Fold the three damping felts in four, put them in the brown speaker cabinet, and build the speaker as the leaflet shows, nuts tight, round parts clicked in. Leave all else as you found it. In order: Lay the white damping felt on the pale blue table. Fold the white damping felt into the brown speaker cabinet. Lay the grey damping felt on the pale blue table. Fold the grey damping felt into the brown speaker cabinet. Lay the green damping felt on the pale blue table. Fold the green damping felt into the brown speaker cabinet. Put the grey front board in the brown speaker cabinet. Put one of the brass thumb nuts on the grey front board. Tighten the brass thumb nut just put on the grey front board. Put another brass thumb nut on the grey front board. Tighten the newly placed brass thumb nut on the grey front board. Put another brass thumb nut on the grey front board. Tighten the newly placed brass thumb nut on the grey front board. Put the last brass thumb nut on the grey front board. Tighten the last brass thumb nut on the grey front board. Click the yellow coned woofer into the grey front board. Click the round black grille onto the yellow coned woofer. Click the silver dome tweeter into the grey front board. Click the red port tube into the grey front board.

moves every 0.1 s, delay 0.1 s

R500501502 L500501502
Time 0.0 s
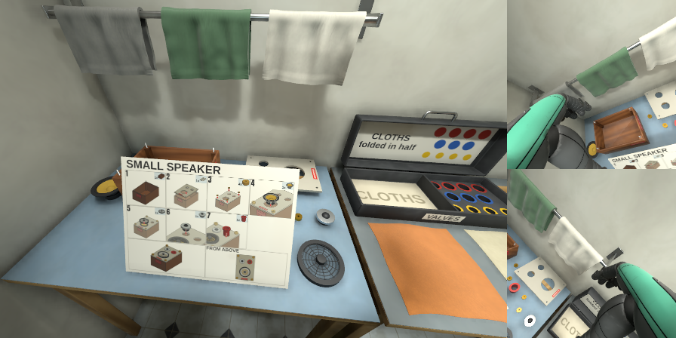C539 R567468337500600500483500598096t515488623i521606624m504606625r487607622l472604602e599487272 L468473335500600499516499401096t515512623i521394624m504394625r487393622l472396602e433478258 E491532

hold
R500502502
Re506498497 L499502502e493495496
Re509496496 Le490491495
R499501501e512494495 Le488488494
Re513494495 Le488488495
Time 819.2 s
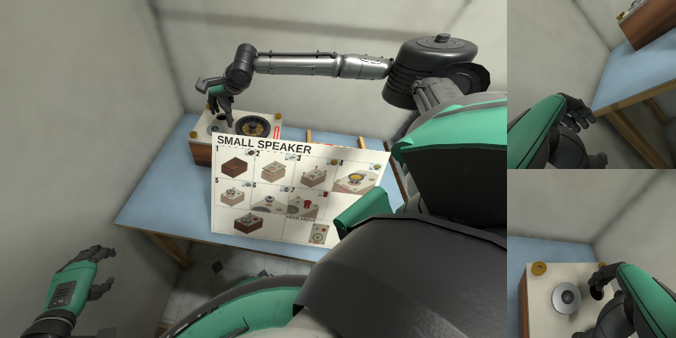C552 R482596381500600500438500578073t515503624i524590625m506591625r490540566l478539560e575537330 L419636275490591540522541411046t515483624i521423625m504423625r487423621l473421609e441588151 E465548

R535492501
R537495500499502500500
R539499499499502499500
R539501499500503499500
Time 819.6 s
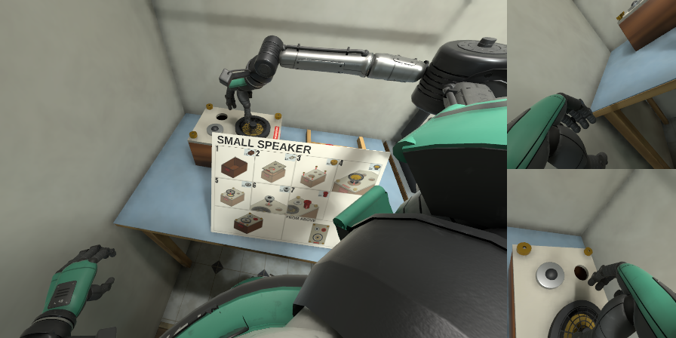C552 R496593382500600500440500580072t515503624i524590625m506591625r490540566l478539560e587536325 L419636275490591540521541411046t515483624i521423625m504423625r487423621l473421609e441588151 E465548

R539501499500503500500
R540501499500502500500
R541501499500502500500
R540502498500502500500
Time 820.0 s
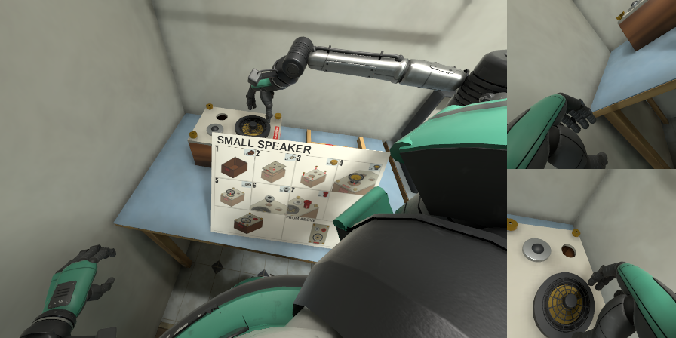C552 R513593383500600500443500582072t515503624i524590625m506591625r490540566l478539560e598536316 L419636275490591540521541411046t515483624i521423625m504423625r487423621l473421609e441588151 E465548

R540501499500503500500
R540502499499503499500
R539502498
R538504498500502500500e516501477
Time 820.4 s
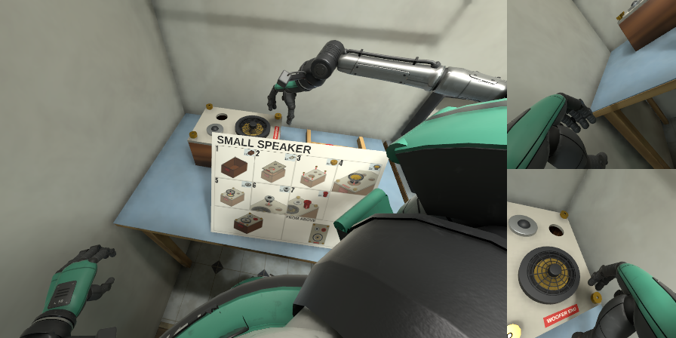C552 R530593383500600500446500584072t515503624i524590625m506591625r490540566l478539560e606535306 L419636275490591540521541411046t515483624i521423625m504423625r487423621l473421609e441588151 E465548

R536507498500503500500e514503480
R534510498
R532510498500502500500
R532514497500502500500
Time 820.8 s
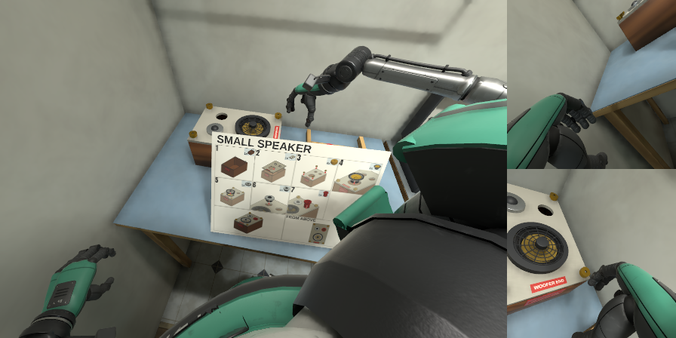C552 R545595383500600500449500586072t515503624i524590625m506591625r490540566l478539560e612536298 L419635275490591540521541411046t515483624i521423625m504423625r487423621l473421609e441588151 E465548

R532514497500502500500
R532514497500502500500
R531513498500503499500
R531514498e504503490
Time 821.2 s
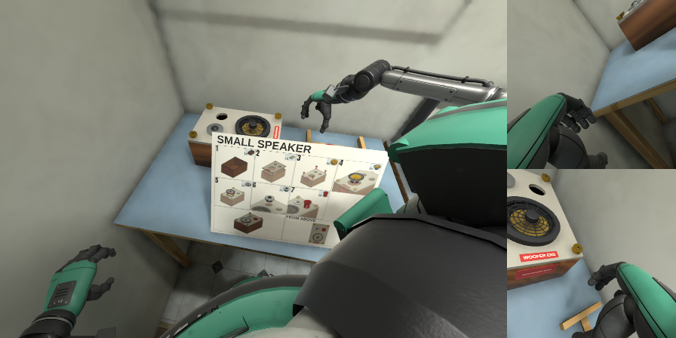C552 R559601383500600500451500587072t515503624i524590625m506591625r490540566l478539560e615535291 L419636275490591540521541411046t515483624i521423625m504423625r487423621l473421609e441588151 E465548

R531515497500502500500
R530514497500502500500
R526514497500502500500
R521515497
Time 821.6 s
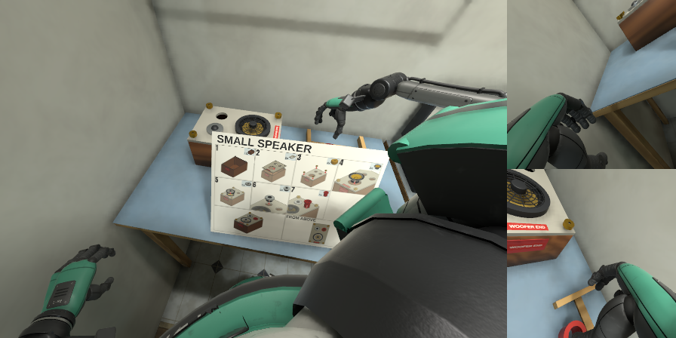C553 R572606382500600499454501589072t515503624i524590625m506591625r490540566l478539560e617535287 L419635275490591540522541411046t515483624i521423625m504423625r487423621l473421609e441588151 E465548

R516516497500501500500
R511517497
R508518497
R505517497
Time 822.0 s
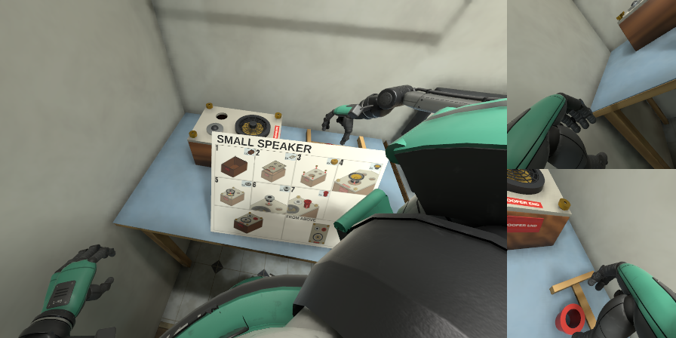C552 R579612382500600499456501590072t515503624i524590625m506591625r490540566l478539560e617535286 L419635275490591540521541411046t515483624i521423625m504423625r487423621l473421609e441588151 E465548

R504515498
R503513497
R502509497
R500506498
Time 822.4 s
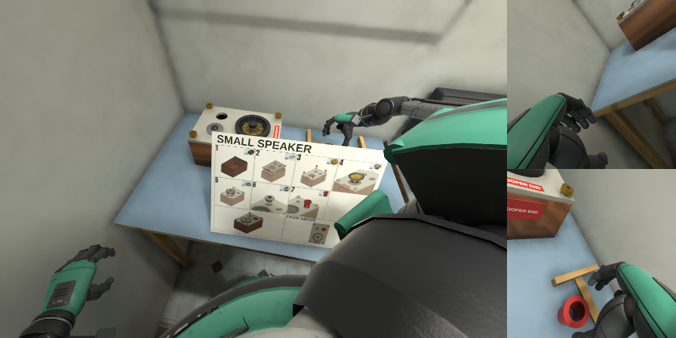C553 R582619382500600499456501590072t515503624i524590625m506591625r490540566l478539560e617536287 L419635275490591540521541411046t515483624i521423625m504423625r487423621l473421609e441588151 E465548

R499503498
hold
hold
hold
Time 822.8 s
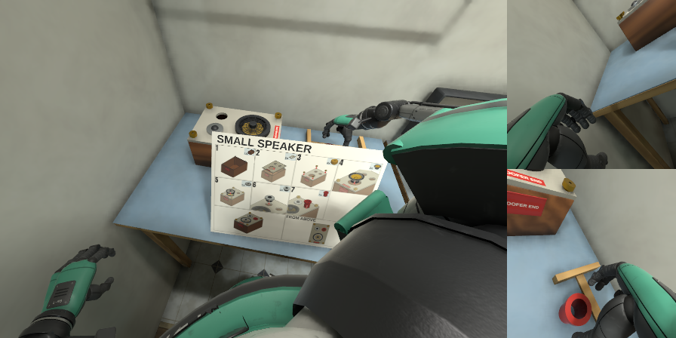C553 R582621382500600499456501590072t515503624i524590625m506591625r490540566l478539560e616536288 L419635275490591540521541411046t515483624i521423625m504423625r487423621l473421609e441588151 E465548

hold
hold
R498499498
hold
R498499498
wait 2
R499502498t500503500i500497500m500497500
R498504498t500505500l501500499
R498507499501500500500t501515500i500492501m500493500r500500498l501501498
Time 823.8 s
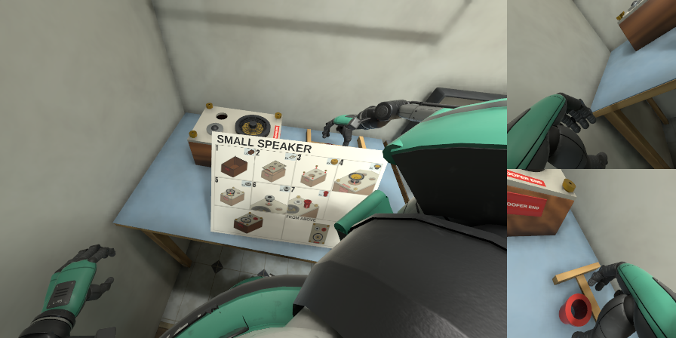C552 R582621382500600499456501590069t515505624i524589625m506589625r490540566l478539560e616536288 L419635275490591540521541411046t515483624i521423625m504423625r487423621l473421609e441588151 E465548

R498510500t500503500i500498500m500498500r500500499l501500500
R499511500t500497500i500501500r500500501
R498511499m500502500r500500501l500500501
R498510498
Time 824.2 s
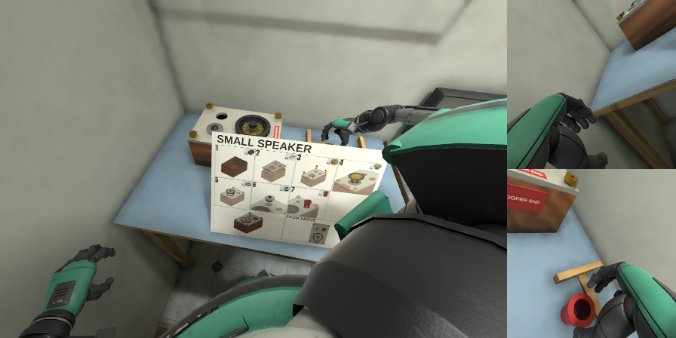C553 R582625382500600500456500590063t515509625i524586626m506586625r490540566l479539560e616536290 L419635275490591540521541411046t515483624i521423625m504423625r487423621l473421609e441588151 E465548

R498508498
R498506498
R499506498
R498504498
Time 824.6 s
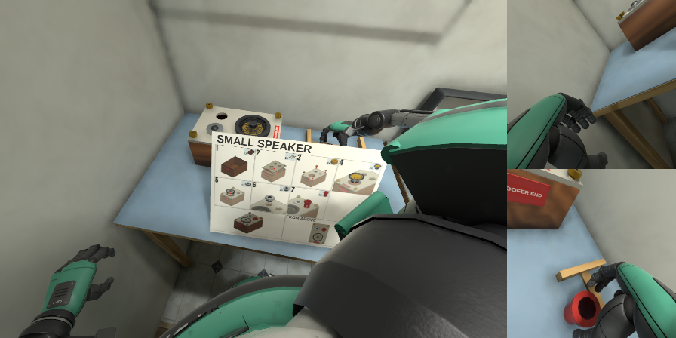C552 R582628383500600500456500590065t515507625i524587626m506587625r490540566l479539560e615536292 L419635275490591540521541411046t515483624i521423625m504423625r487423621l473421609e441588151 E465548

R498502498
hold
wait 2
Rt500506500i500495500m500494500
Rt500511500i500489500m500489500
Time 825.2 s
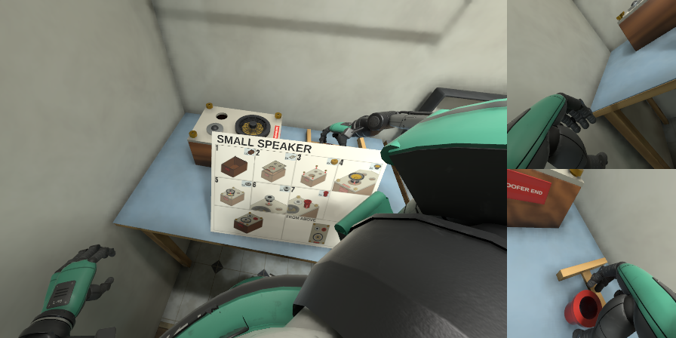C552 R582630383500600500456500590065t515507625i524587626m506587625r490540566l479539560e614537293 L419635275490591540521541411046t515483624i521423625m504423625r487423621l473421609e441588151 E465548

Rt500512500i500489500m500488500
Rt500511500i500489500m500489500
Rt500503500i500499500m500499500
Rt501512498i499497499m500497498r500500498l500500498
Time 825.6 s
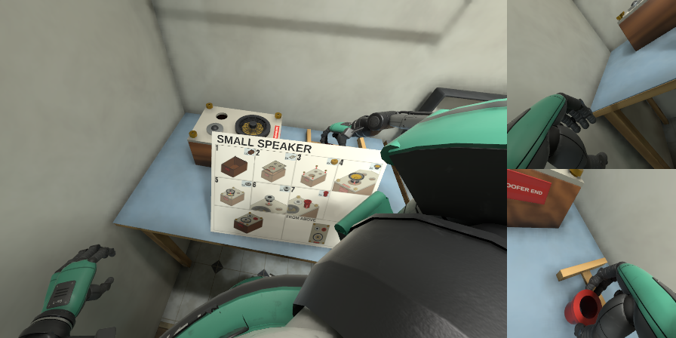C552 R582630383500600500456500590048t515514625i524577626m506577626r490540566l479539560e614537292 L419635275490591540521541411046t515483624i521423625m504423625r487423621l473421609e441588151 E465548

Rt501521496i499493498m500494497r500500497
Rt501521496i499491498m500491497r500500497l501500497
Rt501521495i499487498m500487497r500500497
R498500497r500500497l501501497
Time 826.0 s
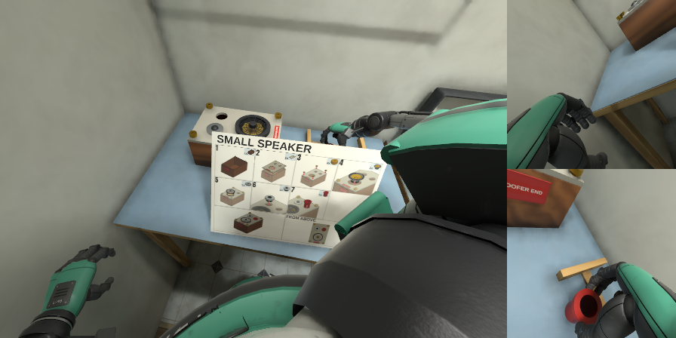C553 R582630383500600500456500590047t515517624i524578625m506578625r490540563l479539557e614537292 L419635275490591540521541411046t515483624i521423625m504423625r487423621l473421609e441588151 E465548

Rt501521496r500500497
Rm500489498r500500497l500500498
Rt502523496r500501497l500500498
R498498498
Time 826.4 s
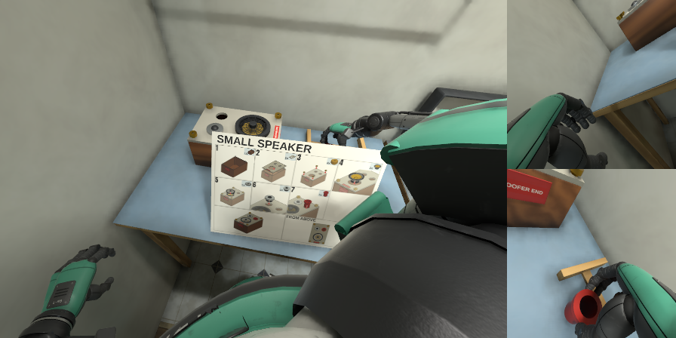C552 R582630383500600500456500590046t515516624i524577625m506577625r490540560l479540554e614537292 L419635275490591540521541411046t515483624i521423625m504423625r487423621l473421609e441588151 E465548

R499497498r500501498l500501498
R499494498500501500500
R498490498
R497486498r499501499l500501499e503502494
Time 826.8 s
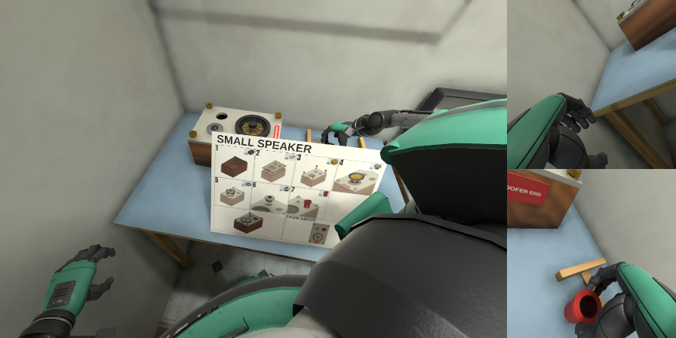C553 R582628383500600500456500590046t515516624i524577625m506577625r490541557l479541552e615536292 L419635275490591540521541411046t515483624i521423625m504423625r487423621l473421609e441588151 E465548

R497482498e503503492
R495478499
R493475499r500501499
R491472500
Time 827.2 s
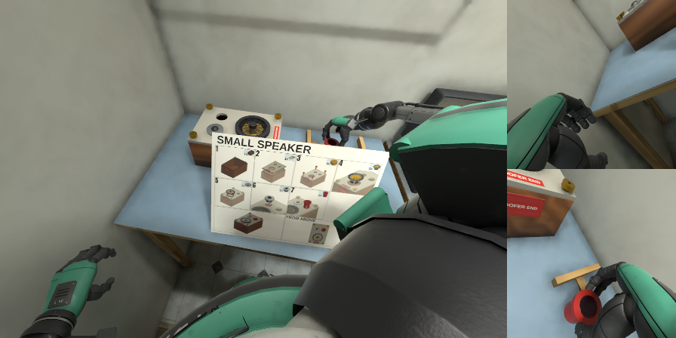C552 R581621383500600500456500590046t515516624i524577625m506577625r490542556l478542551e616537289 L419636275490591540521541411046t515483624i521423625m504423625r487423621l473421609e441588151 E465548

R490470500
R487470500
R483472500
R479474501500499500500
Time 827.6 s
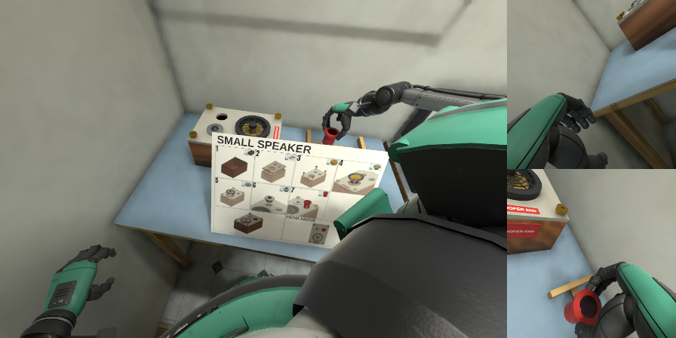C552 R576609383500600500456500590046t515516624i524577625m506577625r490543556l478542551e617536286 L419636275490591540521541411046t515483624i521423625m504423625r487423621l473421609e441588151 E465548

R475476502
R472477503500498500500
R470478502
R470478502500498500500
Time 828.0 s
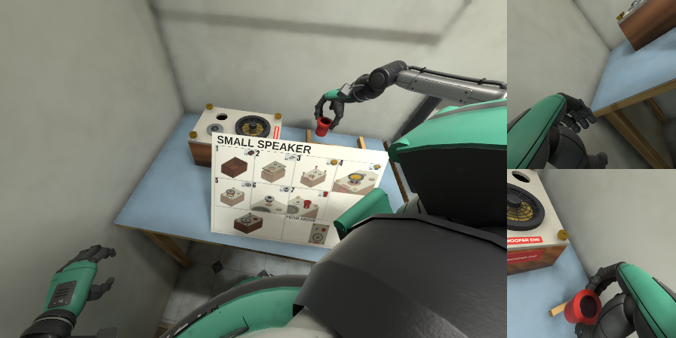C552 R566599385500600500454500589046t515516624i524577625m506577625r490543556l478542551e616535289 L419636275490591540521541411046t515483624i521423625m504423625r487423621l473421609e441588151 E465548

R469478502
R468480503501498500500
R467484504501498500500
R465489504500497500500
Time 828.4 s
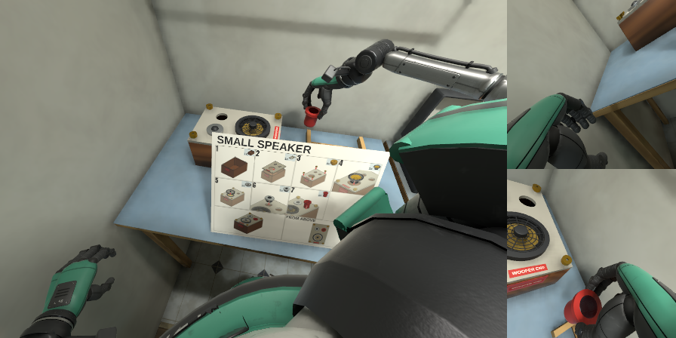C552 R553590386500600500452500588046t515516624i524577625m506577625r490543556l478542551e614535294 L419636275490591540521541411046t515483624i521423625m504423625r487423621l473421609e441588151 E465548

R463494505500497500500
R461497505500497500500
R460499506500497500500
R460500506501497500500
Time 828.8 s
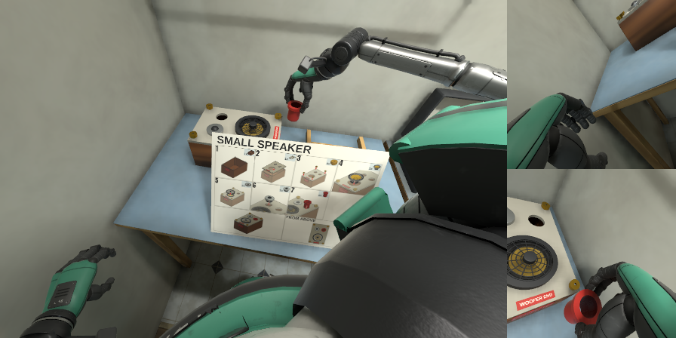C552 R538588389500600500449500586046t515516624i524577625m506577625r490543556l478542551e608535303 L419636275490591540521541411046t515483624i521423625m504423625r487423621l473421609e441588151 E465548

R459500506501497500500
R460500505500497500500
R460500505500496500500
R460500506501496500500
